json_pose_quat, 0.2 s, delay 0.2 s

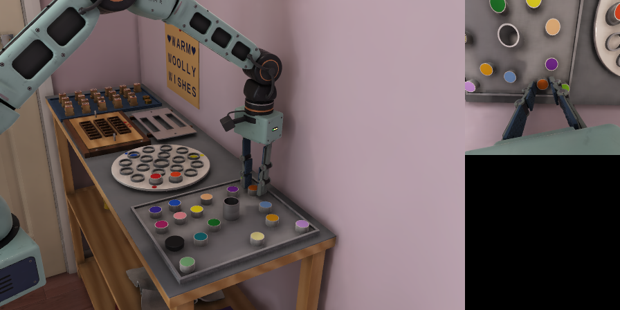R 606 -102 37, -1 0 -100, -4 100 0, 35. Camera -102 -724 568, 64 63 -44, 71 -70 3
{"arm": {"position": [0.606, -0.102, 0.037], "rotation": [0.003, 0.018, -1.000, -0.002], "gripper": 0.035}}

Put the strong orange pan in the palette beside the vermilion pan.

{"arm": {"position": [0.606, -0.102, 0.036], "rotation": [0.003, 0.031, -1.000, -0.001], "gripper": 0.016}}
